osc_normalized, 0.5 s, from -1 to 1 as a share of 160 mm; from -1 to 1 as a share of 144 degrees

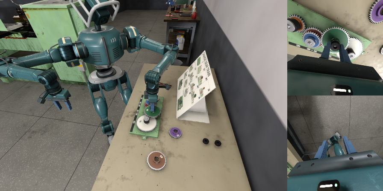R 311 -330 111, 0 0 -100, -52 -85 0, 50. L 516 128 81, 1 -1 -100, 89 -45 2, 28. Base. Camera 1025 -161 687, -68 32 -66, 44 90 -3

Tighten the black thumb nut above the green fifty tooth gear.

[0.000, 0.000, 0.000, 0.000, 0.000, 0.000, 0.08, -0.001, -0.005, 0.000, 0.003, 0.000, -0.153, 1.00, 0.000, 0.000, 0.000]
